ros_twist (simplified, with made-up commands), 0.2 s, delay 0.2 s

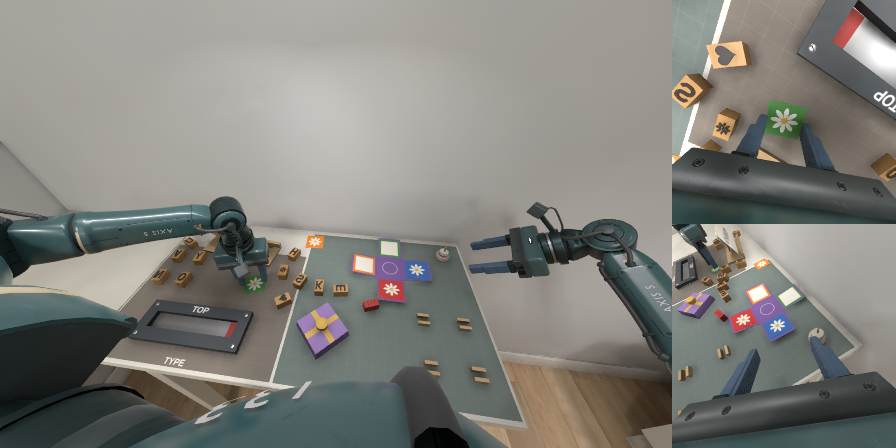R 552 -187 923, 13 78 -62, 99 -16 0, 70. L 378 338 847, 0 0 -100, -46 89 0, 46. Base. Camera 110 26 1333, 72 23 -65, 30 -95 0

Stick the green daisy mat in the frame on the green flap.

right_twist: {linear: {x: 0.000, y: 0.000, z: 0.000}, angular: {x: 0.00, y: 0.00, z: 0.00}}
right_gripper: {position: 0.070}
left_twist: {linear: {x: 0.000, y: 0.000, z: -0.020}, angular: {x: 0.00, y: 0.00, z: 0.00}}
left_gripper: {position: 0.061}
cmd_vel: {linear: {x: 0.000, y: 0.000}, angular: {z: 0.00}}
